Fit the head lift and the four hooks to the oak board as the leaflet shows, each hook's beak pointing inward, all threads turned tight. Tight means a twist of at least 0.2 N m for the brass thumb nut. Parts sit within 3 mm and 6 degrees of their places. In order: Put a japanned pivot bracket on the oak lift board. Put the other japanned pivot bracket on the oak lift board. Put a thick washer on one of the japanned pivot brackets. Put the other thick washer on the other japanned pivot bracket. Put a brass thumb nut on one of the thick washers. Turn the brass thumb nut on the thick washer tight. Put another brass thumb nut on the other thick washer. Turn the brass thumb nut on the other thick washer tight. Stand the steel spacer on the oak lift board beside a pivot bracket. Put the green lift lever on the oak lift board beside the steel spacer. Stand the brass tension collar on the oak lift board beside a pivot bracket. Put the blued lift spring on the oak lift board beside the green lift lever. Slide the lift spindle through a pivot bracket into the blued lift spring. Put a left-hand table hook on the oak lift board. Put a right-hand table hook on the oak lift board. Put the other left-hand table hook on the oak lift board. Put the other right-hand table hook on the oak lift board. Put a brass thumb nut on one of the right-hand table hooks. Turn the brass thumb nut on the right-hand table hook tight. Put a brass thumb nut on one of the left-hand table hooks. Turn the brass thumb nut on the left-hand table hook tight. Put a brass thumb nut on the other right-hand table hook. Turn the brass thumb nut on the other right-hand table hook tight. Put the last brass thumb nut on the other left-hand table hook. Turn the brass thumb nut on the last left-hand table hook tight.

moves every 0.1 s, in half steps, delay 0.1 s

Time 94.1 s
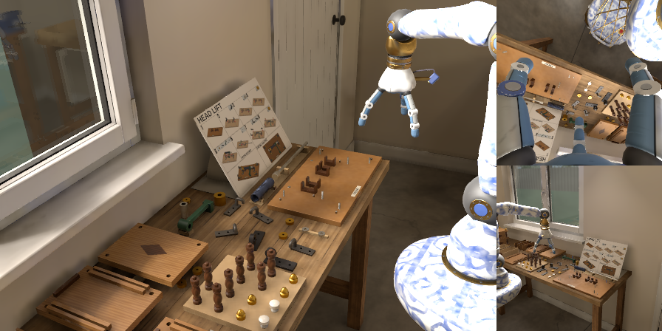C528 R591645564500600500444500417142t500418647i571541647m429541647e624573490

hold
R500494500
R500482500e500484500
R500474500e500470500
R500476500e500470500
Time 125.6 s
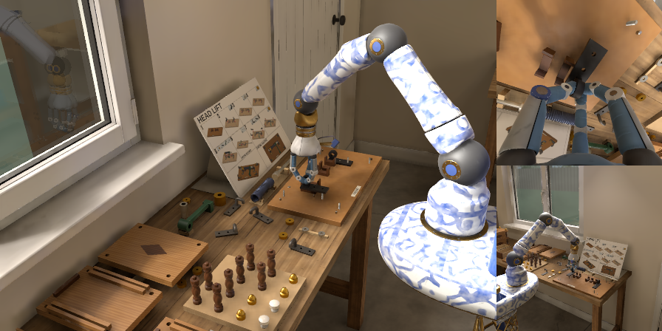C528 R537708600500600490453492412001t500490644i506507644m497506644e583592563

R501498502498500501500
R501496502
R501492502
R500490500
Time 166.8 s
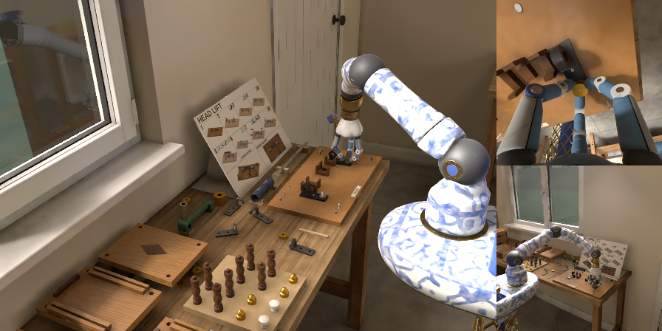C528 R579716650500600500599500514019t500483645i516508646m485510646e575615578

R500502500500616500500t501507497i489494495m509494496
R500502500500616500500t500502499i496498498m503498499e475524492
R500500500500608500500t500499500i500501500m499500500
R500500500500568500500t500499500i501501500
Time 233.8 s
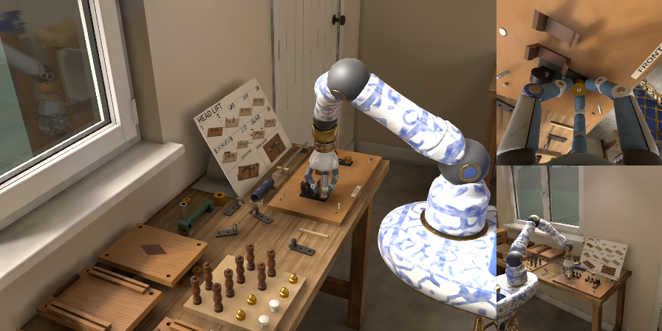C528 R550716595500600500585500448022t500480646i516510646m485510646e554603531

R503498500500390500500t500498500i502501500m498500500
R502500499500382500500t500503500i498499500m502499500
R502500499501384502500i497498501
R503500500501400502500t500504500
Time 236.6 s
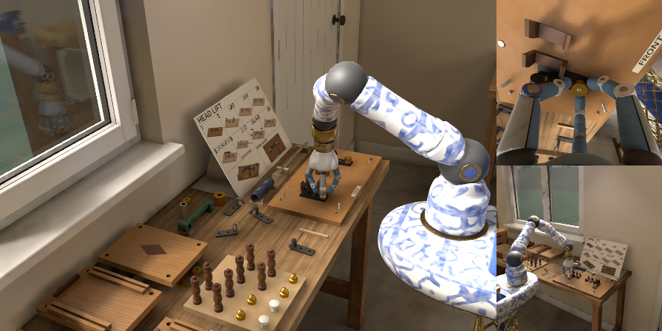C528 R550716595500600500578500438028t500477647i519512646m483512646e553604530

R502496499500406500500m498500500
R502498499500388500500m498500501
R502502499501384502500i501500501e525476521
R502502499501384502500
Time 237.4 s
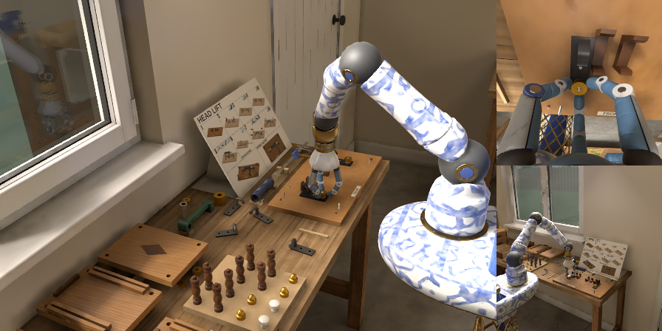C528 R551716595500600500580500560026t500479647i518511647m482510647e562596538

Rt500502499i498498499m501499499
Rt500510496i488493494m510495495
Rt500519492i479488487m519490488
Rt500523488i473484481m524486483
hold
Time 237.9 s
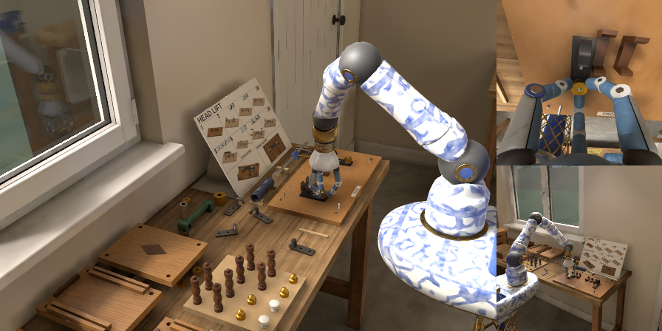C528 R551716595500600500579500561020t500481646i517510647m486508646e562596538

Rt500521489
Rm523488485
hold
hold
R500498500500510500500
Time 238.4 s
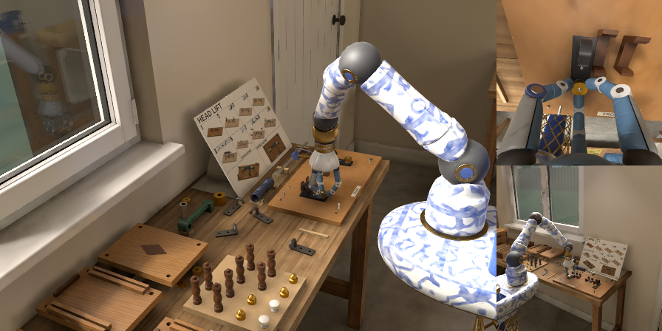C528 R551716595500600500579500561018t500482646i516510646m487507645e562596538

R500498500500528500500
R500498500500540500500t500518491i476485485m520490488
R500498500500544500500t500514493i481488488m516493491
R500498500500544500500
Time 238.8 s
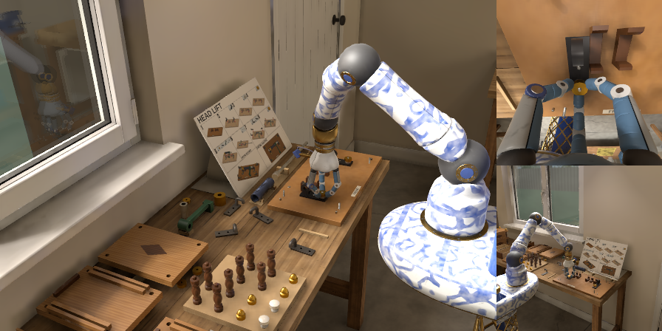C528 R551716595500600500589500546018t500482646i516510646m487507645e561597537

R501498502500544500500i480488488
R501498502500542500500t500515493
R500498500500542500500
R500498500500544500500t500517492i476490486m516487489
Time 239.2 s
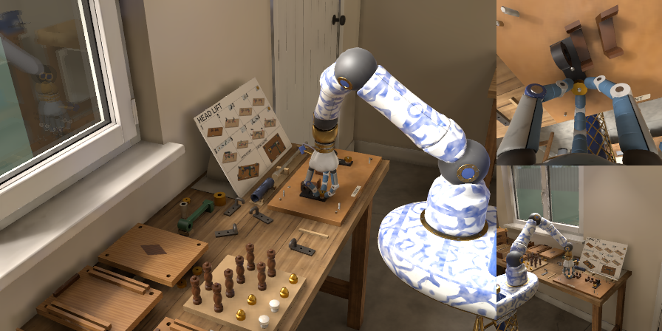C528 R550716595500600500599500515019t500482646i518507646m488510646e558598535

R500498500500544500500t500515493i477493488m513487491
R498498501499544498500
R501498502499542498500i476492487m514486490e484516487
R501498502500542500500t500517491i474490485m517484487
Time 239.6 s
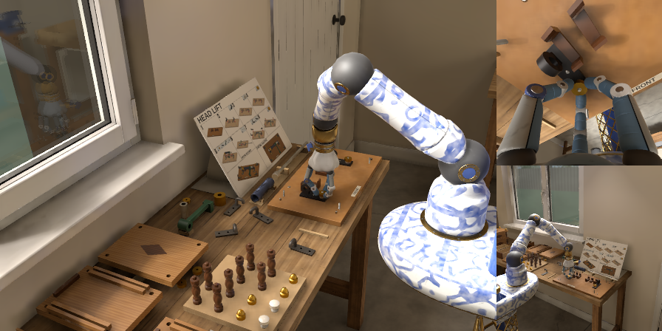C528 R550716595500600500598500481019t500482646i517508646m488510646e556601533

R500500500500544500500t500520490i472489483m519482485
R500498500500544500500t500521489i471489482m520481484
R500498503500544500500i472489482
R500500503500534500500m519480484
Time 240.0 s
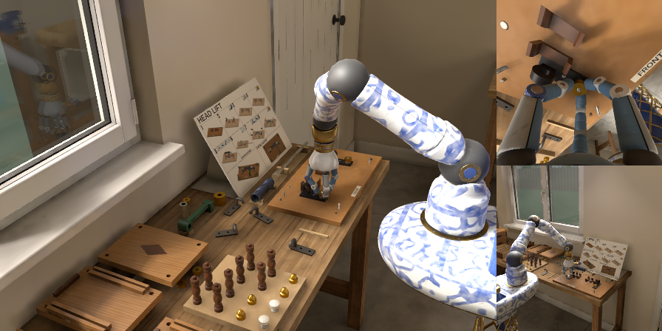C528 R550716595500600500589500454018t500482646i516508646m488510646e553603531

hold
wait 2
R500500500m518478484
hold
hold
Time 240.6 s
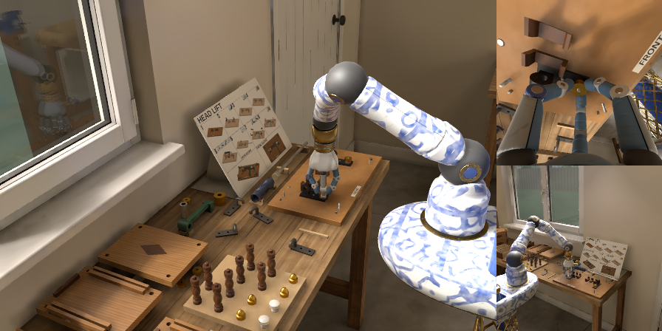C528 R550716595500600500578500438018t500482646i515509646m488510646e553604530

hold
hold
Ri473489483m518477484
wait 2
Rt500515493i481491489m514483489
Rt500504498i494497497m504495497
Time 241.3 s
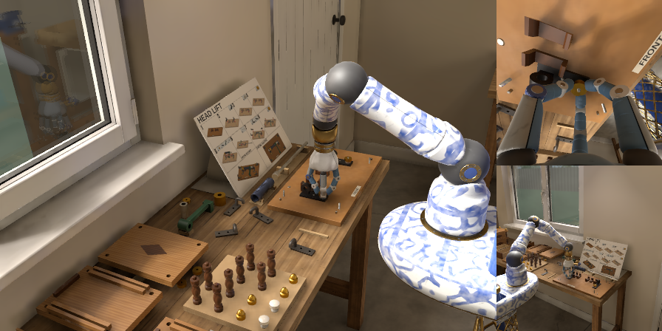C528 R550716595500600500579500438018t500482646i514510646m488510646e553604530

Rt500499500i501500500m499500500
Rt500499500i501500500m499500500
Rt500499500i501501500m499500500
Rt500498500i502501500m498500500
Rt500497500m498500500
Rt500498500m498500500
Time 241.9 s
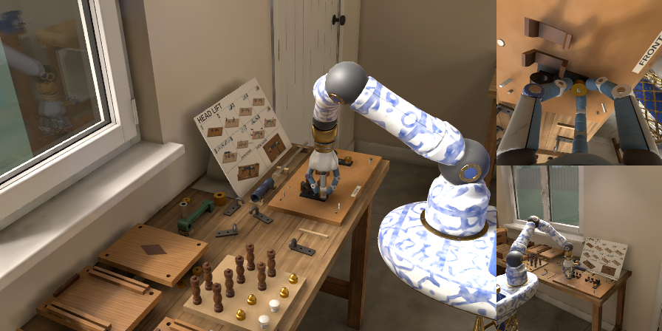C528 R550716595500600500578500438023t500480647i517511646m486512646e553604530

hold
Ri501500500m498500500
R500498500500490500500m497500500
R502496499500446500500i502500500
R502496499500404500500m498500500
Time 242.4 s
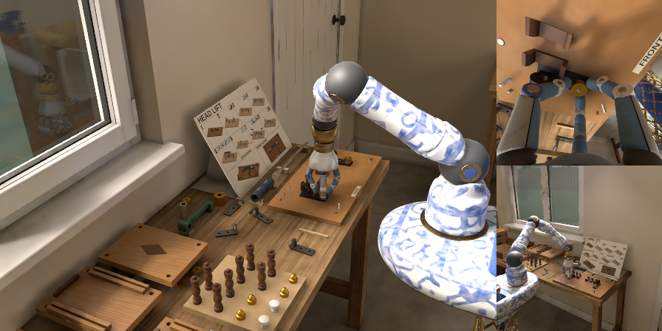C528 R550716595500600500580500440027t500478647i518511646m483512646e553604530

R502500499501388502500
R502502499501384502500
R503500500500384500500
R501498502500394500500t500503500i497499500m502498500
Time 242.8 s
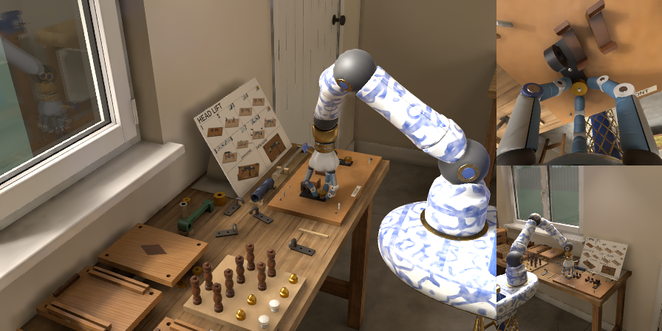C528 R550716595500600500600500505029t500478647i520511646m481512646e559598535

R500498500501438502500t500505500i496498500m503497500
R500498500500480500500t500505500i496498500
R500500500t500503500i500499500m504498500
Rt500500499i500500499m504498500
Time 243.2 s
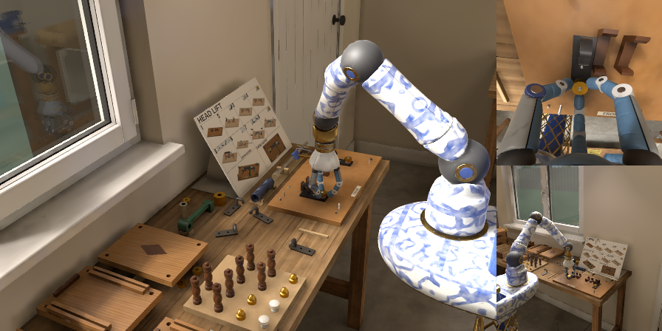C528 R551716594500600500579500562024t500481647i518511647m483510646e563595539

Rm504498500
Rt500507498i492495497m505497498
Rt500515494i483490492m513492492
Rt500517492i480488489m517490489
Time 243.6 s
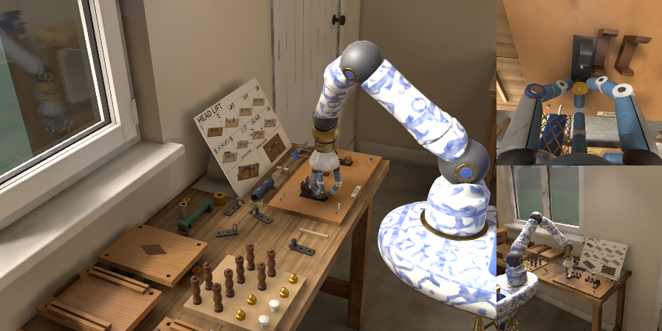C528 R551716594500600500579500562021t500481646i518511646m486508647e562595539

hold
Ri480488489
Ri480488488m517491489
Rt500516492i479487488
R501498502500504500500i479487487m518490488
R501498502500514500500t500517491i478487487e492504491
R500498500500522500500t500518491i476486486m520489487
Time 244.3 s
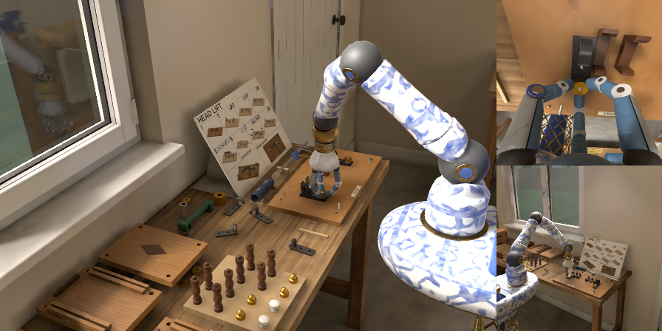C528 R551716594500600499580500560018t500483646i517510646m487507645e562595539

R500498500500526500500t500520489i474485483m521488485
R501498502500528500500t500521489i472485482m522487484
R500498503500528500500m521486485
R500498503500526500500i471488483
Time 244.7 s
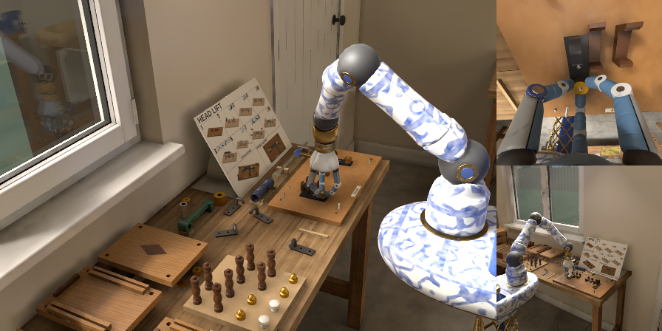C528 R551716594500600499590500543018t500483646i519508646m489509645e561596537

R500498503502520499500
R500498503502512499500m519485485
R500498503500510500500
R501498504500510500500i470489482
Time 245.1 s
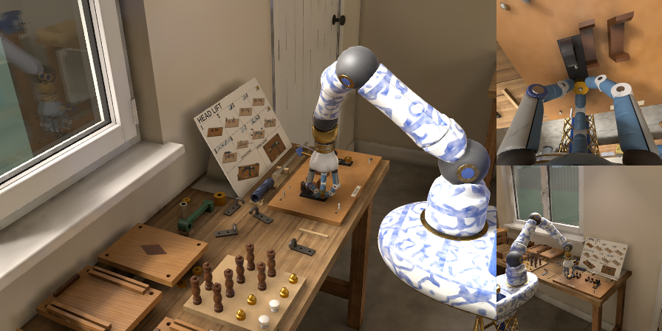C528 R550716594500600500595500532018t500483646i519508647m489509645e559597536

R501498504500510500500
R501498504500512500500
R501498504500512500500t501521489i470490482m518484486
R501498504500510500500
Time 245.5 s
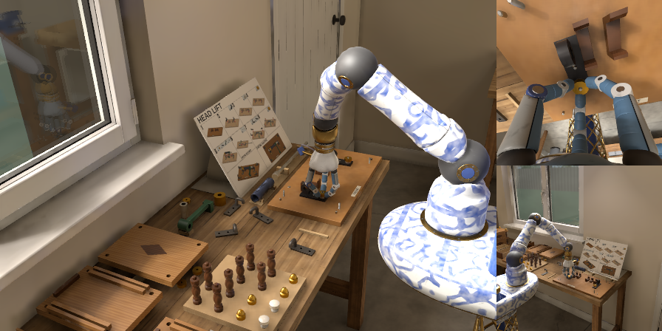C528 R550716594500600500597500526018t500483646i519508646m489509645e559598536

R501498504500510500500
R503498503500510500500
R503498503502512499500
R501498504502512499500
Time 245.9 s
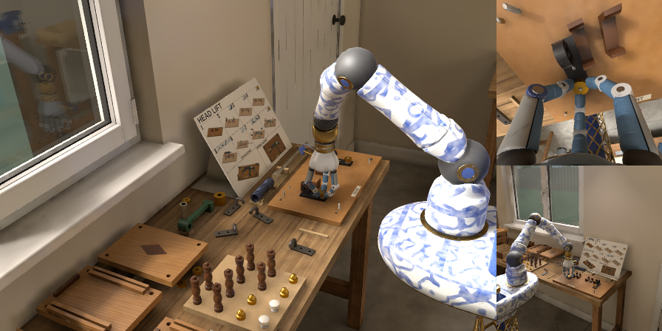C528 R550716594500600500598500519018t500483646i518508646m489508645e559598535

R501498504500510500500t501521489i469490482m518483486
R503498503500510500500
R503498503500512500500
R500500500500498500500
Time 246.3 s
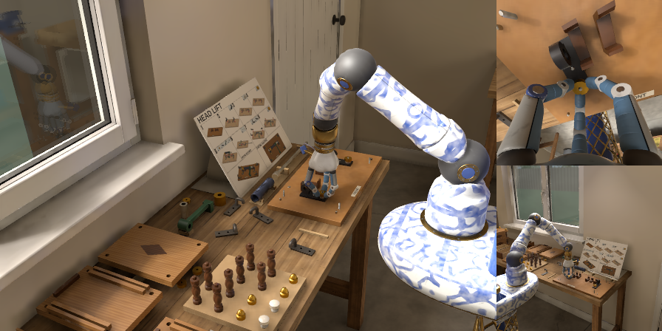C528 R550716594500600500599500512018t500483646i518508646m489508645e558598535

hold
Rt501521489i469491482
Rt501521488m518483485
Rt501520488
Rt501514493i480492489m513489491
Rt500503499i495498498m503497498
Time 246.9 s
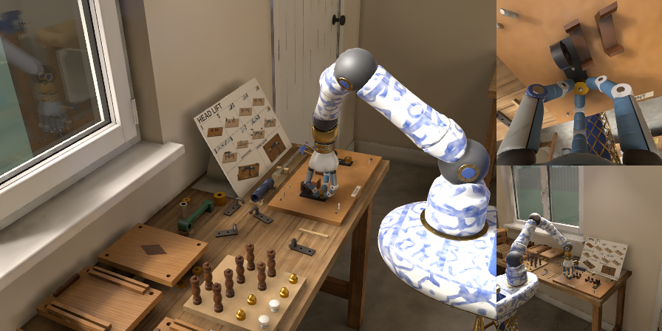C528 R550716594500600500599500515018t500484646i518509647m488508645e558598535

Rt500499500i500501500m499500500
Rt500499500i500501500m499500500
Rt500499500i501501500m498500500
Rt500498500i501501500m498501500
Rt500497500i502502500m497502500
Rt500497500m498501500
